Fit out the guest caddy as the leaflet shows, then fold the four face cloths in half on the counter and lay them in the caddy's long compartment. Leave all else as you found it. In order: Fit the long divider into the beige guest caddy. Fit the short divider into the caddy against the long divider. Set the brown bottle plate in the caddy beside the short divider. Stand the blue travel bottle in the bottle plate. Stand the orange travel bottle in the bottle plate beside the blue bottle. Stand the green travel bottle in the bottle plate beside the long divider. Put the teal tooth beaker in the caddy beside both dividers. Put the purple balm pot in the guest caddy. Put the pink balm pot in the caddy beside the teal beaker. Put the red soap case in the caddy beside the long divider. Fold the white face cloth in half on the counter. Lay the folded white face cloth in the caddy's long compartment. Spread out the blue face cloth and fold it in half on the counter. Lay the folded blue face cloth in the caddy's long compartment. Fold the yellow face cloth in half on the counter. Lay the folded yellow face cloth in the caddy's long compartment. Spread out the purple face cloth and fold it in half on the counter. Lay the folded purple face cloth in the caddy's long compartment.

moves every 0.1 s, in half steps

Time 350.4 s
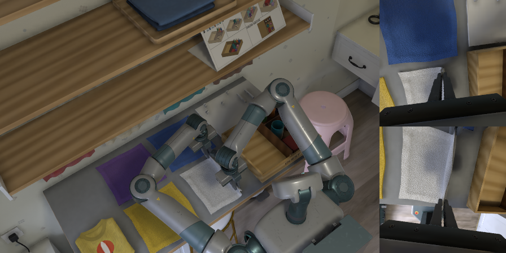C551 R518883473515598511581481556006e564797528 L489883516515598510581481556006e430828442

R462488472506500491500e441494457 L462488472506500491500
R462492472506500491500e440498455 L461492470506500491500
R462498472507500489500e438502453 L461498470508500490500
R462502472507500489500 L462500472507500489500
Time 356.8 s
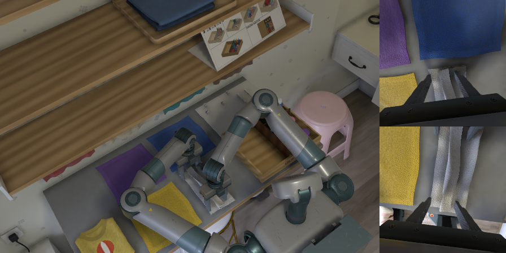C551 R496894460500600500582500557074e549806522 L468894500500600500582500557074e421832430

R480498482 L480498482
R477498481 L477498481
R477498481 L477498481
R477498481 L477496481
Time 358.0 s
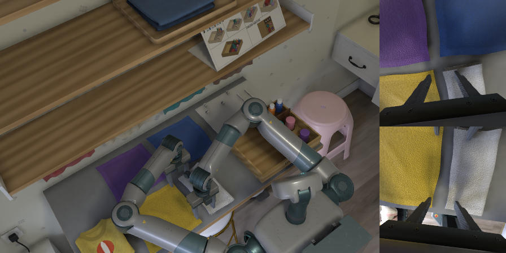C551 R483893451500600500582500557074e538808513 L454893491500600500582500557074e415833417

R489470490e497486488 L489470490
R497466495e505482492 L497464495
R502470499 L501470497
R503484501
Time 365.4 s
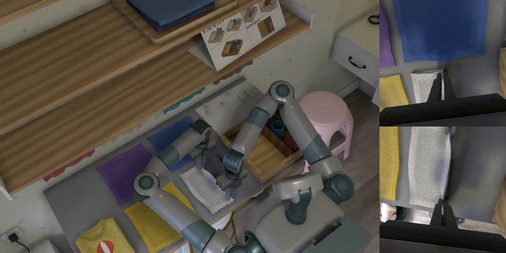C551 R511896468492600495582510557006e568810536 L480895509492600495582509557007e432830445

R506504501
R507504503 L506504501
hold
hold
L504502500
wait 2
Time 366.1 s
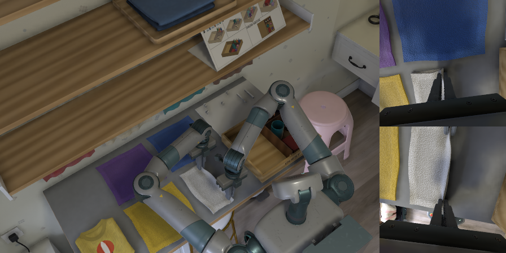C551 R511896469492600495582510557006e568810536 L480895509492600495582509557007e432830446

L503504501
R506502501
hold
R506504501
L504502500
hold
L504504500
hold
hold
L504502500
hold
hold
L503504501
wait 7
L504502500
hold
L504504500
hold
hold
hold
L504502500
hold
L503504501
hold
hold
L504502500
hold
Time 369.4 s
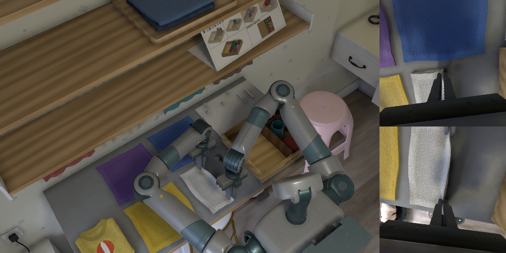C551 R511896469492600495582510557006e568810536 L480895509492600495582509557007e432830446

L504504500
hold
hold
hold
L504502500
hold
hold
L503504501
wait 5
R506498501 L506496501
R507490503 L507488503
R509478504 L509476504
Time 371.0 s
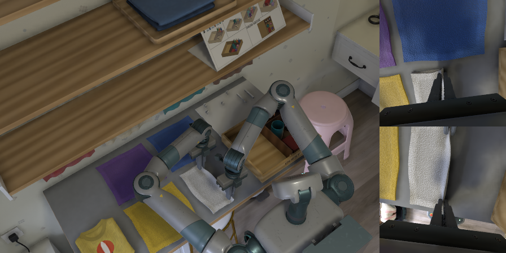C551 R511895469492600495582509557006e568809536 L480895509493600495582509557006e432830446

R510468505501500497490 L512466504
R513458506 L514456508500500500490
R515452509 L519452512
R520450514 L522452517
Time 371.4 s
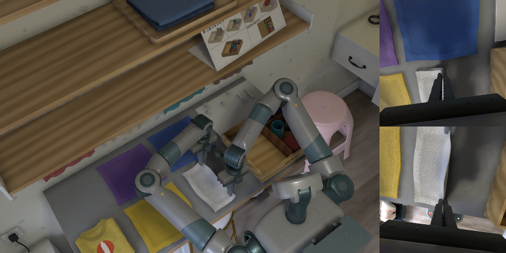C551 R513889470494600495582508557005e571806536 L482888510493600495582509557005e434826447

R524452520 L528456523
R527454521e546482509 L530456526
R526456524e548482510 L533458527
R527456525 L533458527
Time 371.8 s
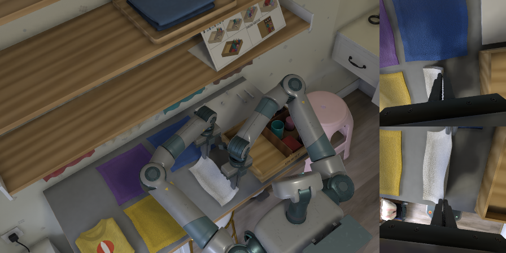C551 R517881474493600495582508557005e579802538 L487881515493600495582509557005e440822451

R527456525 L533460527
R529460524 L531460528
R532464525 L533462527
R536470527 L536468527e543472525
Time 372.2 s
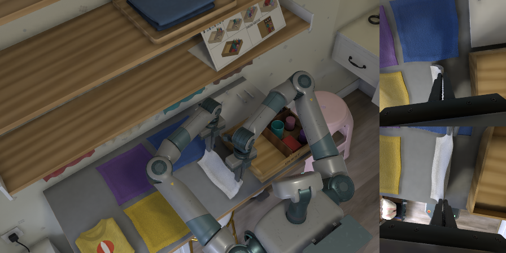C551 R522874479493600495582508557005e588800539 L492874520493600495582509557005e446818456

R537478529 L539476530e549460522
R540484531 L540482531e551466525
R543490532 L543488532e550482528
R545492531 L544492534
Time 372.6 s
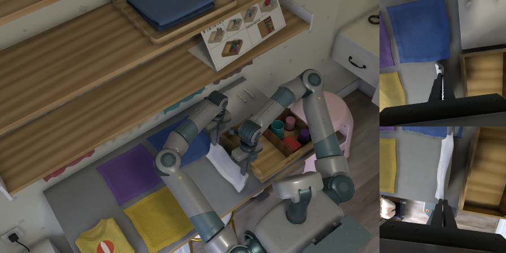C551 R528871484493600495582508557005e598801542 L499871525493600495582509557005e455812460

R543494532e561510512 L544494534
R543492532 L544492534
R545492531 L545492531
R545494531 L545494531
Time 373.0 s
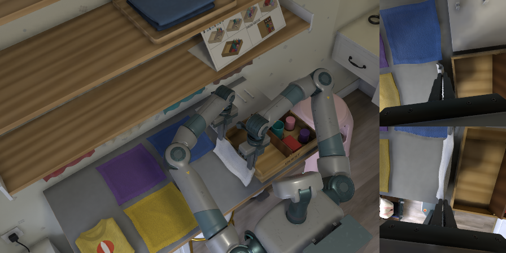C551 R536870490493600495582508557005e608803544 L507870532493600494582509557005e463812466

R545496531 L546496533
R543500532501500497500 L546498533502500499500
R545502531 L545502531
R545506531502500496500e554518504 L544506529503500498500
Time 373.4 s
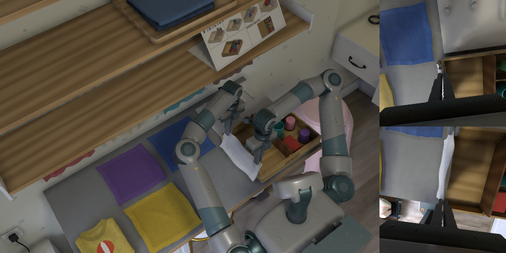C551 R544870496494600495582508557005e619807545 L515870538493600495582509557005e472813471

R546510528 L544510529
R546512528503500498500 L546512528503500498500
R546514528503500498500 L547514530
R546514528502500496500 L547514530502500496500
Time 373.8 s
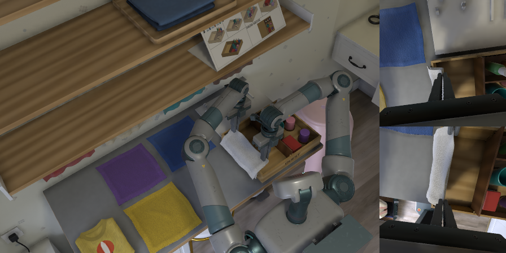C551 R552872502495600496582506557005e628810546 L522872543494600496582507557005e480815475

R543516528502500496500 L544516529
R540520527504500495500 L542520526504500495500
R539526525504500495500e542524500 L541526524
R538530524504500495500 L538530524504500495500
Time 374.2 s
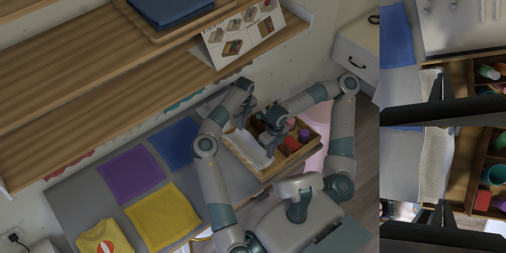C551 R559876507497600498582504557005e636815546 L530876548496600497582505557005e488818478

R537534522504500495500 L537534522504500495500
R534536521504500495500 L534538521506500494500
R533540520503500493500 L533540520
R528540518 L529542517504500495500
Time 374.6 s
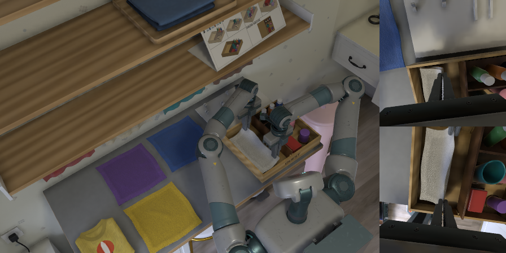C551 R565881511499600499582501557005e642819546 L535882552499600499582502557005e492823480

R526542515 L527542517
R522542512502500499500 L522542512
R520538509 L520538509
R514530508 L516530507
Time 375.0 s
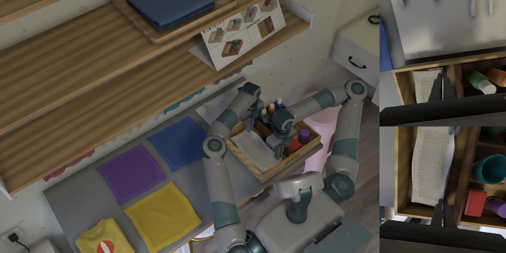C551 R569890514501600500582499557004e647825546 L540890556500600500582500557005e496828482

R510520505e517514497 L509522504
R506512501 L506512501
hold
hold
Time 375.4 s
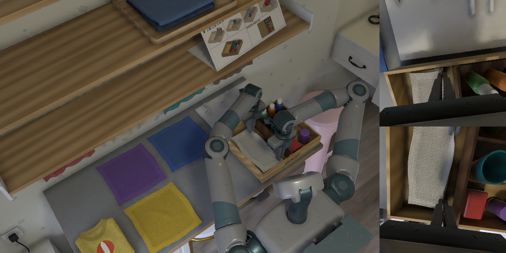C551 R571893515501600500582500557004e649827545 L542893556500600500582500557005e498830483

hold
R501498497500500500517 L501500497500500500517
R501496497 L501498497
R499490498 L500490496
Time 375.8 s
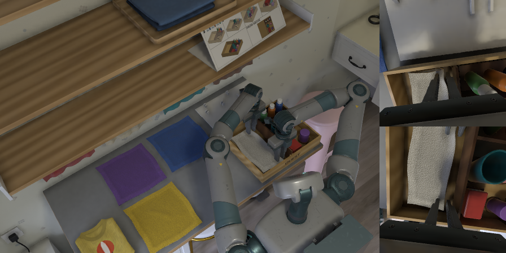C551 R571893515501600500582500557021e649827545 L542893557500600500582500557022e499830483

R498484497 L497478495
R498472497 L494462494
R497462495 L492450491500502500503
R492454491501498502500 L481444481
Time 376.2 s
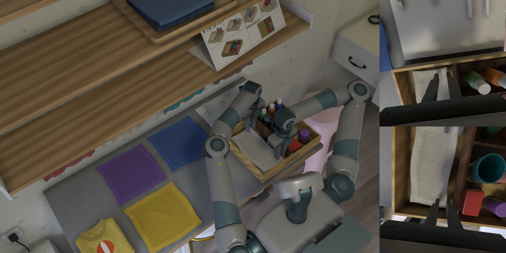C551 R571888515501600500582500557021e649825545 L541887556500600500582500557025e498827483

R487452487501498502504 L468444470500500500504
R477454479 L453448461
R470456474500500500504e463462501 L445452456500500500507
R467460469 L438460453500500500500
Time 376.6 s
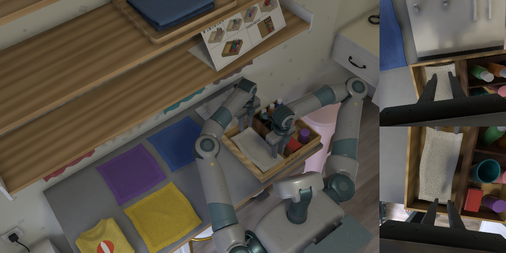C551 R567880512500600500582500558029e645820545 L533878550500600500582500557036e489821479

R466460467500500500504 L437470452500500500511
R465466465 L433482452e426482471
R463470462500500500506 L431492453500500500510
R462476460 L429496452
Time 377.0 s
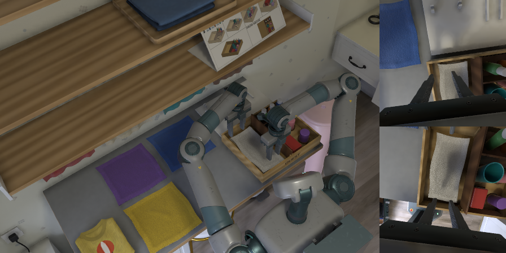C551 R561875506500600500582500558039e636813545 L522876542500600501582500557057e475817473

R461482456500500500505 L429498452499500498511
R463486459e444470497 L429498452
R467490462 L430500454498500501511
R475490471 L428506460498500501500
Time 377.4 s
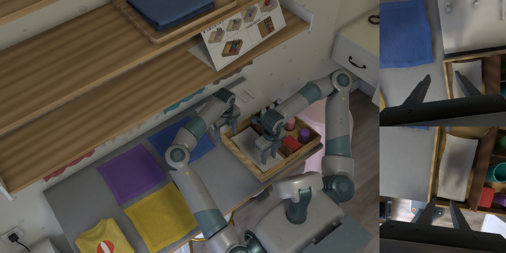C551 R555873500500600501582500558044e626807545 L511876536500600500582500557079e462817466

R481492477 L429514464498500501513
L426522471
R493498493500500500503 L425528473500500500512
L424530476
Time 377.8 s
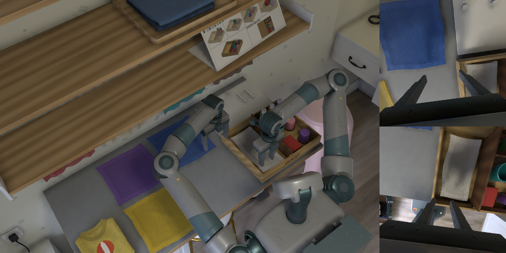C551 R553872498500600500582500558047e623806544 L497880530500600500582500557104e451819460

L424530476500500500512
L424530476
L425528478500500500512
L427530477
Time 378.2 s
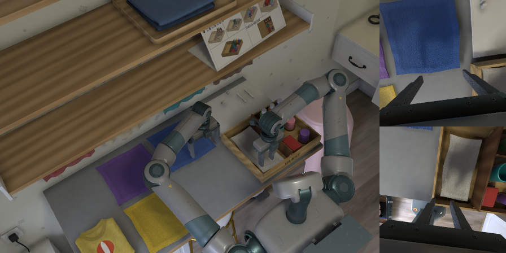C551 R552872498500600500582500558047e622806544 L484885527500600500582500557128e442823454

L428532478e460518466
L438536479e465520470
L449538482
L463534485
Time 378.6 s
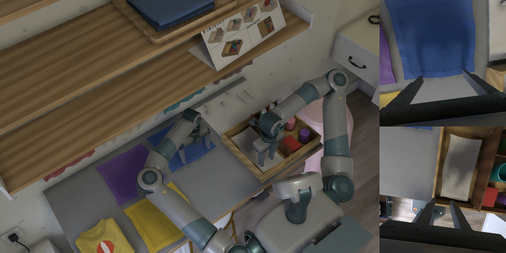C551 R552872497500600500582500558047e622806544 L475891524500600500582500557128e435827448

L474526488
L486516492
hold
hold
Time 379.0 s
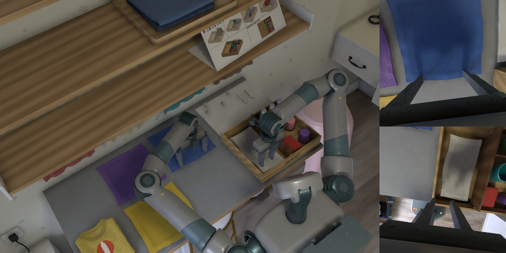C551 R552872498500600500582500558047e622806544 L471895523500600500582500557128e433829446

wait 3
L502500499
L502502499
L501504497
L499504498
L499504498
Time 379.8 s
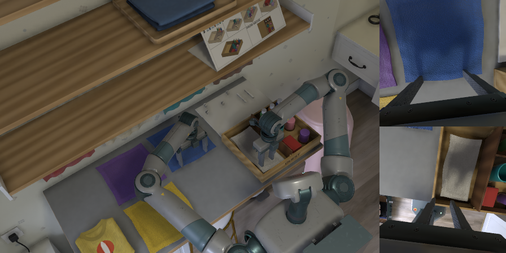C551 R552872498500600500582500558047e622806544 L471895523500600500582500557128e433829446

L501504497
L502504496
L504504491
L510502482
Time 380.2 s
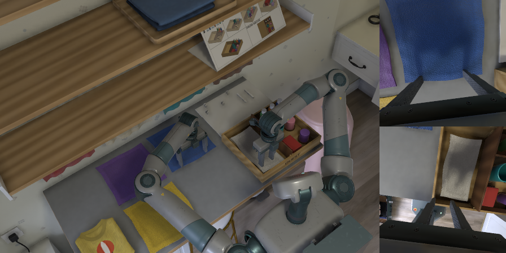C551 R552872498500600500582500558047e622806544 L471896523500600500582500557128e433830446

L518502472
L525502461
L533502451
L538502444
